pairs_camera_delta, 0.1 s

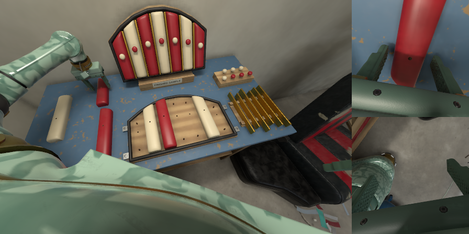R 508 165 335, 1 49 87, 95 26 -16, 110. L -390 -157 605, 0 50 86, -96 23 -14, 68. Base. Head 17 60. Camera 478, 0 -50 -87

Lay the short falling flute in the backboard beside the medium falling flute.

R: position x=+0 y=+0 z=+0 | L: position x=+0 y=+6 z=+11 rotation rx=+0.0 ry=+0.0 rz=+0.1 | base forward=+0 left=+0 turn_left=+0.0
